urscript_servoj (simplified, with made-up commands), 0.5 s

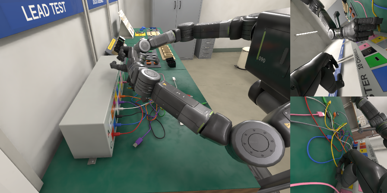R joints 84 41 -87 74 115 -49 -90, 618 -158 20, 45 8 -89, -17 99 0, 0, tips 17 40 107, 19 51 108, 7 46 61, -10 44 55, -22 43 50. L joints 66 16 -54 73 -48 20 25, 677 -81 214, 89 -45 2, 45 87 -22, 10, tips 17 -29 106, 17 -65 108, 6 -43 75, -10 -40 66, -21 -39 60. Torso joints 221. Base. Camera 569 512 431, -2 -83 -56, -100 4 -2
right: servoj([1.4717, 0.7070, -1.5160, 1.2871, 2.0037, -0.8531, -1.5678])
right: rq_move(255)
right: set_thumb([0.017, 0.040, 0.107])
right: set_index([0.019, 0.051, 0.108])
right: set_middle([0.007, 0.046, 0.061])
right: set_ring([-0.010, 0.044, 0.055])
right: set_little([-0.022, 0.043, 0.050])
left: servoj([1.1508, 0.2725, -0.9492, 1.2785, -0.8445, 0.3461, 0.4384])
left: rq_move(229)
left: set_thumb([0.017, -0.029, 0.106])
left: set_index([0.017, -0.065, 0.108])
left: set_middle([0.006, -0.043, 0.075])
left: set_ring([-0.010, -0.040, 0.066])
left: set_little([-0.021, -0.039, 0.060])
set_torso([0.221])
set_base([0.000, 0.000, 0.0000])

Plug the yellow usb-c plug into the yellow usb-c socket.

right: servoj([1.5207, 0.7538, -1.5850, 1.4031, 1.8680, -0.7110, -1.2956])
right: set_thumb([0.020, 0.055, 0.097])
right: set_index([0.023, 0.035, 0.096])
right: set_middle([0.007, 0.045, 0.063])
right: set_little([-0.022, 0.042, 0.050])
left: servoj([1.1520, 0.2732, -0.9500, 1.2790, -0.8446, 0.3454, 0.4396])
set_base([0.000, 0.000, -0.0002])
